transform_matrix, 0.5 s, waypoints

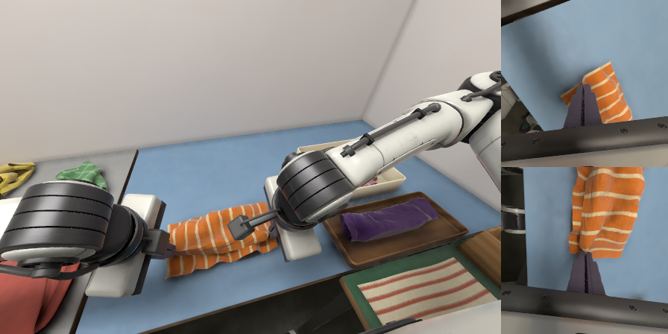R 341 -132 44, 31 -4 -95, 95 -1 31, 2. L 358 106 44, 30 -4 -95, 91 -29 30, 2. Base. Head -15 42. Camera 151 -22 435, 72 -19 -67, -26 -97 0
right matrix: 0.027 0.950 0.312 0.341 0.999 -0.014 -0.043 -0.132 -0.037 0.313 -0.949 0.044; gripper: 0.002
left matrix: 0.289 0.908 0.305 0.358 0.956 -0.290 -0.041 0.106 0.051 0.303 -0.952 0.044; gripper: 0.002
base: 0.000 0.000 0.000
head: -0.263 0.732

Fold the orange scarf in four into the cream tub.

right matrix: 0.026 0.949 0.313 0.341 0.999 -0.013 -0.043 -0.132 -0.036 0.314 -0.949 0.044; gripper: 0.042
left matrix: 0.288 0.908 0.305 0.359 0.956 -0.290 -0.041 0.106 0.051 0.303 -0.951 0.044; gripper: 0.039
head: -0.278 0.732
